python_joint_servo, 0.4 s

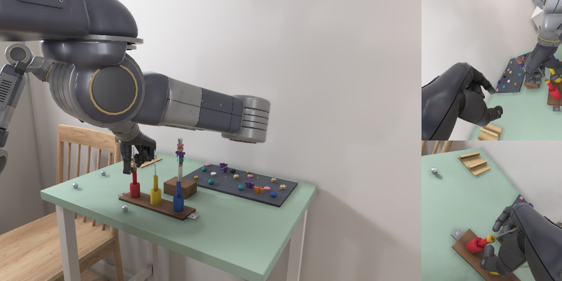R joints 19 75 -97 120 35 -89 87, 382 14 84, 2 1 -100, 97 26 2, 16, tips 17 25 106, 17 68 107, 7 44 72, -10 40 62, -22 39 57. L joints 57 40 -28 121 86 -98 -23, 399 184 242, 25 -36 -90, -51 74 -44, 14, tips 15 -27 125, 15 -68 126, 6 -44 74, -10 -40 66, -22 -39 60. Torso joints 530. Base. Camera -215 -558 391, 84 47 -26, 49 -87 2
right.servo_j([0.323, 1.307, -1.692, 2.087, 0.611, -1.558, 1.513])
right.gripper.move(0.016)
right.move_thumb(0.017, 0.025, 0.106)
right.move_index(0.017, 0.068, 0.107)
right.move_middle(0.007, 0.044, 0.072)
right.move_ring(-0.010, 0.040, 0.062)
right.move_little(-0.022, 0.039, 0.057)
left.servo_j([0.999, 0.694, -0.497, 2.110, 1.503, -1.717, -0.409])
left.gripper.move(0.014)
left.move_thumb(0.015, -0.027, 0.125)
left.move_index(0.015, -0.068, 0.126)
left.move_middle(0.006, -0.044, 0.074)
left.move_ring(-0.010, -0.040, 0.066)
left.move_little(-0.022, -0.039, 0.060)
torso.move(0.530)
base.move(0.000, 0.000, 0.000)

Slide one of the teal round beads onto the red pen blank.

right.servo_j([0.299, 1.417, -1.485, 2.114, 0.805, -1.671, 1.454])
right.move_middle(0.007, 0.044, 0.073)
right.move_ring(-0.010, 0.040, 0.065)
right.move_little(-0.021, 0.039, 0.059)
left.servo_j([1.000, 0.693, -0.497, 2.110, 1.502, -1.717, -0.410])
left.move_index(0.015, -0.067, 0.125)
left.move_middle(0.006, -0.043, 0.074)
left.move_little(-0.021, -0.039, 0.060)
